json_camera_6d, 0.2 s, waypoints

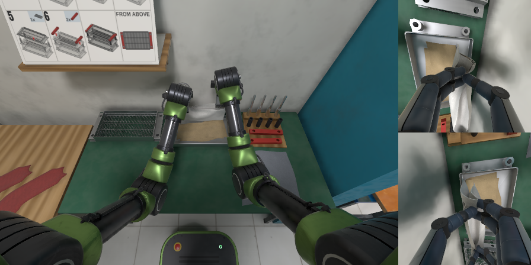R 95 -149 833, 1 43 90, 0 90 -43, 0, tips 0 13 137, 12 22 145, -12 17 144. L -68 -119 843, 0 34 94, 0 -94 34, 0, tips 0 5 141, 12 -7 144, -12 -6 145. Base. Head 0 55. Camera 1573, 0 -57 -82
{"right": {"position": [0.095, -0.149, 0.833], "rotation": [1.000, 0.002, -0.007, -0.005, 0.902, -0.431], "gripper": 0.000, "thumb": [0.000, 0.013, 0.137], "index": [0.012, 0.022, 0.145], "middle": [-0.012, 0.017, 0.144]}, "left": {"position": [-0.068, -0.119, 0.843], "rotation": [-1.000, -0.005, -0.002, 0.004, -0.941, 0.337], "gripper": 0.000, "thumb": [0.000, 0.005, 0.141], "index": [0.012, -0.007, 0.144], "middle": [-0.012, -0.006, 0.145]}, "base": [0.000, 0.000, 0.000], "head": [-0.001, 0.959]}

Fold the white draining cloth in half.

{"right": {"position": [0.096, -0.162, 0.841], "rotation": [1.000, 0.003, -0.006, -0.005, 0.905, -0.425], "gripper": 0.000, "thumb": [0.000, 0.020, 0.133], "index": [0.012, 0.009, 0.141], "middle": [-0.012, 0.011, 0.141]}, "left": {"position": [-0.068, -0.134, 0.852], "rotation": [-1.000, -0.005, -0.002, 0.004, -0.943, 0.334], "gripper": 0.000, "thumb": [0.000, -0.009, 0.134], "index": [0.012, 0.004, 0.140], "middle": [-0.012, 0.008, 0.138]}, "base": [0.000, 0.000, 0.000], "head": [-0.001, 0.958]}
